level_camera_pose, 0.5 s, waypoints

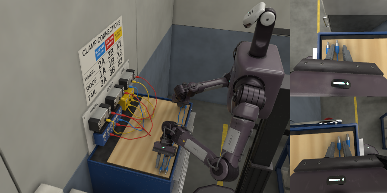R 242 1058 1377, 15 87 48, 96 -1 -29, 24. L 75 1059 858, -23 82 -53, -92 0 40, 24. Base. Camera 1085, 0 58 81, 100 0 0
R561765594515587548596499471024 L519765465477582447408500540024 B500500500

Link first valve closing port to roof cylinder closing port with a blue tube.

R561767594515587548595499470024 L519766464477582448408500540024
